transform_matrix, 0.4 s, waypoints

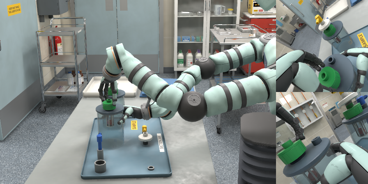R 649 213 107, 57 80 -21, 81 -58 0, 81, tips 12 -8 104, 18 96 100, 3 95 102. L 648 234 185, -1 0 -100, -74 67 1, 52, tips 13 -6 105, 18 -71 105, 3 -72 105. Base. Camera 222 1432 620, 25 -92 -30, -97 -25 -2
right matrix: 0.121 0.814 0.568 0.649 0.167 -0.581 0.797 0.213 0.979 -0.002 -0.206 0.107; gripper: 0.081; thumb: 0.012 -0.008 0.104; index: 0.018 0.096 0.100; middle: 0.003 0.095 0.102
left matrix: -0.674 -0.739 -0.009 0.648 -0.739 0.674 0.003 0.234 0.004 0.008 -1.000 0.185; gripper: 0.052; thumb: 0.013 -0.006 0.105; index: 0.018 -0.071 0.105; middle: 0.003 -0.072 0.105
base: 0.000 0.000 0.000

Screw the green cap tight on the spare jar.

right matrix: 0.122 0.814 0.568 0.649 0.166 -0.581 0.797 0.213 0.978 -0.003 -0.206 0.106; gripper: 0.076; thumb: 0.012 0.009 0.106; index: 0.017 0.087 0.103; middle: 0.004 0.085 0.104
left matrix: 0.177 -0.984 -0.005 0.648 -0.984 -0.177 -0.004 0.232 0.003 0.006 -1.000 0.185; gripper: 0.053; thumb: 0.013 -0.007 0.105
